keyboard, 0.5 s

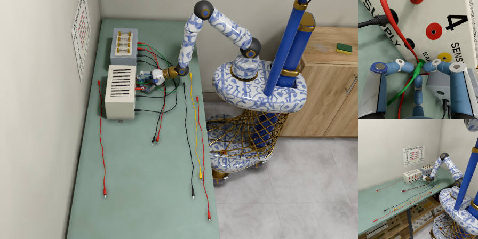R -118 1358 1411, -91 42 -4, -25 -46 86, 22, tips 0 -19 133, 17 9 132, -16 9 133. Base. Camera 1397, 6 76 65, 100 -7 0

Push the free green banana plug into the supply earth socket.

> a2 f1 j1 x9 thumb 0 5 0 index -4 -2 0 middle 4 -2 0
